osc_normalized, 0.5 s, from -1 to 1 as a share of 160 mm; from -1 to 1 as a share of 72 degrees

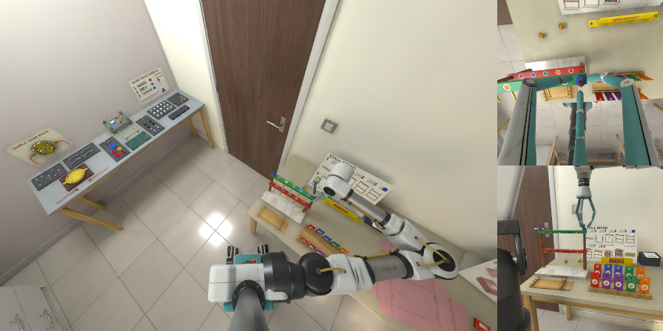R 377 -403 303, 4 -1 -100, -96 -28 -4, 34, tips 0 -24 200, 21 11 199, -20 11 199. Base. Camera 45 -14 1195, 53 -1 -85, -3 -100 -1

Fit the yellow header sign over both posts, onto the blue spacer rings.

[0.007, -0.295, -0.018, 0.001, 0.007, -0.106, 0.77, 0.000, 0.051, -0.009, -0.058, -0.031, -0.013, 0.057, -0.033, -0.012, 0.000, 0.000, 0.000]
